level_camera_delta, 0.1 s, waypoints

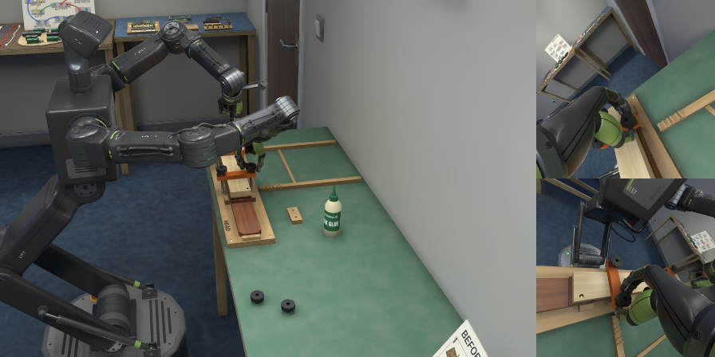R -54 812 1543, 0 100 2, -90 -1 44, 32, tips 15 23 124, 24 70 125, 6 71 125, -10 40 66, -21 39 60. L -116 812 1858, 0 100 1, 16 1 -99, 33, tips 15 -23 124, 24 -71 125, 6 -71 125, -10 -40 66, -21 -40 59. Base. Camera 916, 0 48 87, 100 0 0

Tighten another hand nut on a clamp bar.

R500500500498477499495t500503500i500498500m500498500r500500500l500500500 L500501499499477501495t500497500i500502500m500502500r500500500l499500499 B500501500
